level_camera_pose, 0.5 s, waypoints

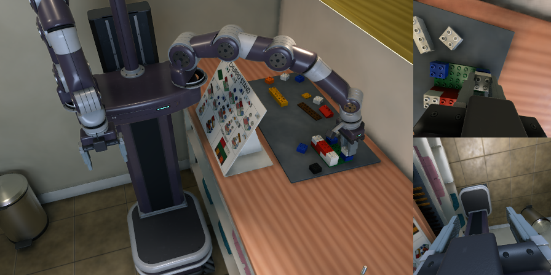R -343 751 765, 0 100 0, -96 0 -27, 94. L 456 914 941, 17 99 5, 32 -1 -95, 30. Base. Camera 975, -4 66 75, 100 6 0
R414688441500600500404500473094 L614728485517599505532499405030 B500500500

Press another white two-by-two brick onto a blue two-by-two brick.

R414688442500600500404500473094 L614729485517599505532499405000
